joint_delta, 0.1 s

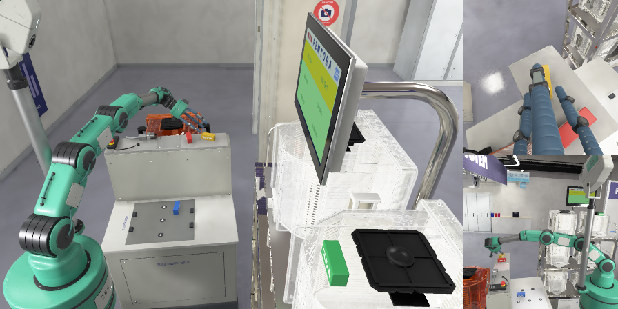R joints -79 53 22 31 -55 80 72, 456 940 80, 79 -14 -59, 14 -90 40, 55. Torso joints 279. Camera 696 -787 988, -3 84 -54, 100 3 -1

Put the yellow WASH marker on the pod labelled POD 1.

R500564453447509559502506
